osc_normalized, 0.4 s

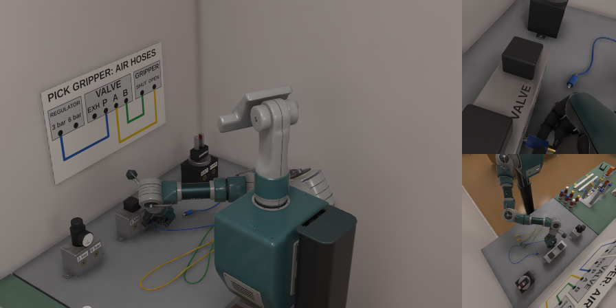R 637 -163 30, 39 18 -90, 2 -98 -19, 1, tips 17 35 105, 18 58 107, 6 45 64, -10 43 57, -22 42 51. Base. Camera -621 904 1224, 57 -66 -50, -75 -66 0

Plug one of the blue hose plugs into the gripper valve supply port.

[0.049, 0.010, 0.002, 0.000, -0.007, -0.076, 1.00, -0.002, 0.009, -0.005, 0.000, -0.006, -0.006, 0.000, 0.005, -0.006, 0.000, -0.001, -0.008, -0.002, 0.000, -0.007, -0.002, 0.001, -0.001]
